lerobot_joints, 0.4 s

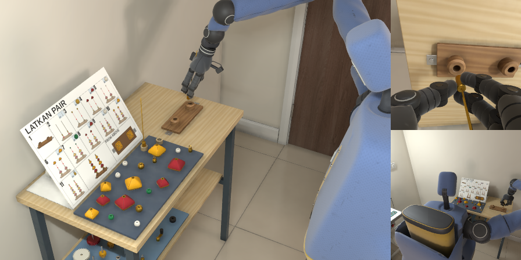R joints 126 54 -125 111 -62 8 55, 791 -344 850, 29 14 -95, -4 99 14, 0, tips 0 -9 175, 15 16 178, -15 7 176. Torso joints 465. Base. Camera -3 1176 1945, 36 -71 -60, -89 -46 1
{"j1.pos": 125.8, "j2.pos": 54.5, "j3.pos": -124.7, "j4.pos": 111.0, "j5.pos": -61.5, "j6.pos": 7.7, "j7.pos": 54.7, "grip.pos": 0, "thumb_x.pos": 0.0, "thumb_y.pos": -9.1, "thumb_z.pos": 175.4, "index_x.pos": 15.2, "index_y.pos": 16.1, "index_z.pos": 178.1, "middle_x.pos": -15.2, "middle_y.pos": 7.4, "middle_z.pos": 176.4, "t1.pos": 465.3, "forward.pos": 0.0, "left.pos": 0.0, "turn_left.pos": 0.0}

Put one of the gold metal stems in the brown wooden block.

{"j1.pos": 125.7, "j2.pos": 53.2, "j3.pos": -124.9, "j4.pos": 110.1, "j5.pos": -62.9, "j6.pos": 8.9, "j7.pos": 55.3, "grip.pos": 0, "thumb_x.pos": 0.0, "thumb_y.pos": -5.9, "thumb_z.pos": 174.0, "index_x.pos": 15.2, "index_y.pos": 13.0, "index_z.pos": 177.0, "middle_x.pos": -15.2, "middle_y.pos": 6.7, "middle_z.pos": 176.0, "t1.pos": 465.3, "forward.pos": 0.1, "left.pos": 0.0, "turn_left.pos": 0.0}
